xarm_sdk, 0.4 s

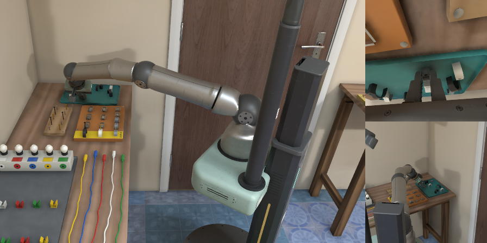R 827 -5 26, 31 -48 -82, 84 54 0, 12. Base. Camera -283 1067 866, 40 -75 -53, -85 -52 8
arm.set_servo_cartesian([826.9, -4.8, 26.1, 179.9, 35.1, 122.4])
arm.set_gripper_position(95)
base.move(0.0, 0.0, 0.0)

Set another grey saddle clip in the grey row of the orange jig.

arm.set_servo_cartesian([822.5, -5.0, 35.3, 178.4, 34.3, 119.0])
arm.set_gripper_position(51)
base.move(-0.2, -0.1, 0.0)
